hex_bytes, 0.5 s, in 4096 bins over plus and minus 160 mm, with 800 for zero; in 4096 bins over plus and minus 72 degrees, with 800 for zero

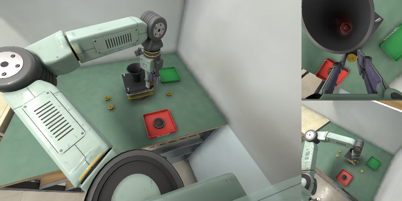R 0 404 430, -3 100 2, 63 1 78, 31. Base. Head -15 52. Camera 520, 0 79 62, 100 0 0

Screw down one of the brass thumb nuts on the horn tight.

7F97F77FB80D7D3356E04800800800800800
